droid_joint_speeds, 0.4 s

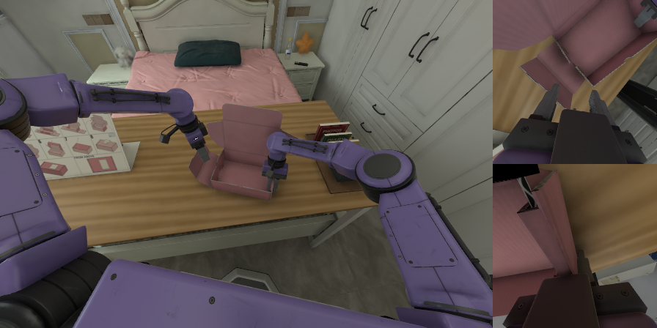R joints 92 1 51 58 -23 -88 71, 494 -28 23, -36 -1 -93, -3 -100 3, 14. L joints 133 40 29 98 -30 -67 -7, 517 255 170, -1 -16 -99, -79 -61 11, 60. Torso joints 803. Base. Head 10 53. Camera 119 12 681, 59 11 -80, 18 -98 0

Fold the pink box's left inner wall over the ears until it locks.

[0.00, 0.00, 0.00, 0.00, 0.00, 0.00, 0.00, 1.00, 0.26, 0.17, -0.24, 0.06, 0.20, -0.02, 0.38, 0.15, 0.000, 0.000, 0.000, 0.000, 0.00, 0.00]
